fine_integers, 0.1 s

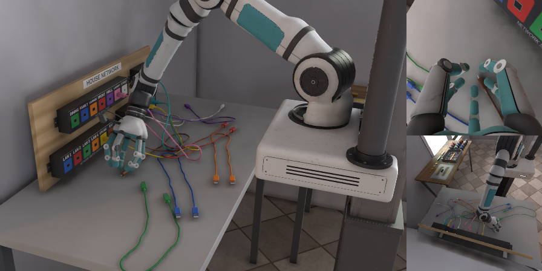R 621 -19 42, 6 55 -83, -9 -83 -56, 43, tips 0 -29 146, 28 -9 147, 17 24 147, -17 24 147, -28 -9 147. Base. Camera -2 1071 707, 29 -86 -41, -94 -33 3
62081,-1901,4183,-25473,1339,-363,4297,0,-2909,14636,2762,-916,14683,1745,2410,14670,-1729,2404,14705,-2770,-902,14674,0,0,0

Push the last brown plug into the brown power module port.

61963,-2808,4915,-27328,1435,-257,3471,0,-2510,14636,2263,-717,14683,1448,2014,14672,-1429,1957,14654,-2271,-703,14674,17,2,2
